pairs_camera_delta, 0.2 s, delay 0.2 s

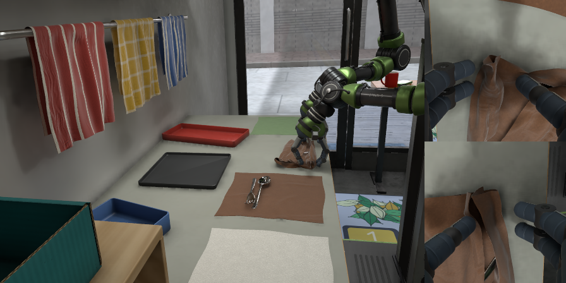R 386 -13 1429, 7 94 34, 96 3 -27, 38, tips 0 -28 146, 12 27 147, -12 27 147. L 328 65 1241, 6 94 33, -98 0 18, 40, tips 0 29 146, 12 -28 147, -12 -28 146. Base. Camera 515, -6 -94 -33

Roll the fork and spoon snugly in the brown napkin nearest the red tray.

R: position x=-1 y=+2 z=+0 rotation rx=-0.1 ry=+0.0 rz=+0.1 grip=+1 thumb thumb_x=+0 thumb_y=+0 thumb_z=+0 index index_x=+0 index_y=+0 index_z=+0 middle middle_x=+0 middle_y=+0 middle_z=+0 | L: position x=+0 y=+1 z=+1 rotation rx=+0.0 ry=+0.0 rz=+0.1 thumb thumb_x=+0 thumb_y=+0 thumb_z=+0 index index_x=+0 index_y=+0 index_z=+0 middle middle_x=+0 middle_y=+0 middle_z=+1 | base forward=+0 left=+0 turn_left=+0.0
